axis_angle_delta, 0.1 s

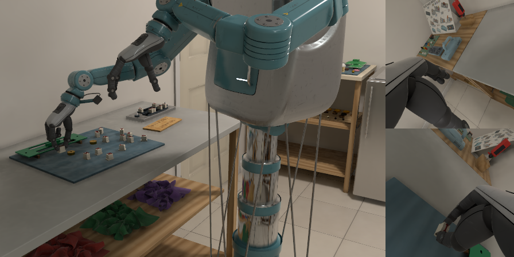R 555 -338 921, 0 -1 -100, 96 29 0, 6, tips 15 31 124, 16 59 126, 7 44 67. L 470 56 1169, 0 0 -100, -100 0 0, 96, tips 15 12 123, 21 -106 124, 4 -106 125. Base. Camera 915 1009 1406, -51 -80 -31, -84 54 0

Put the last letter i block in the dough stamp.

right position: -4.0 -2.9 0.7; rotation: -0.43 -0.41 -0.80 1.9; gripper: 0.0; thumb: 0.1 1.4 -0.4; index: 0.2 -1.3 -0.4; middle: 0.0 0.0 -0.2
left position: 0.0 0.0 0.0; rotation: 0.74 -0.64 0.19 0.1
base: 0.0 0.0 0.0
